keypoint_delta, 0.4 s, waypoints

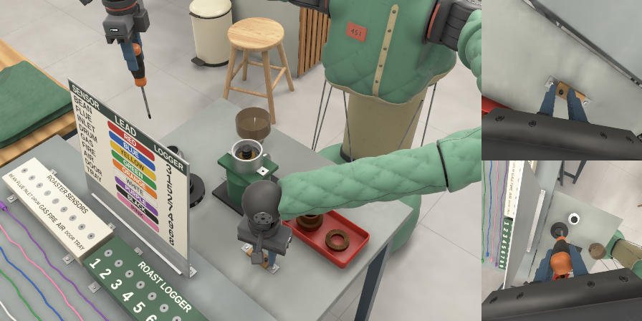R -259 586 867, 0 100 -1, 17 1 99, 29. L 5 962 599, 0 100 0, -91 0 42, 22. Camera 989, -4 72 69, 100 5 0

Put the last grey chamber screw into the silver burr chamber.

R500500500501500505499499495 L500500500509499495490500504
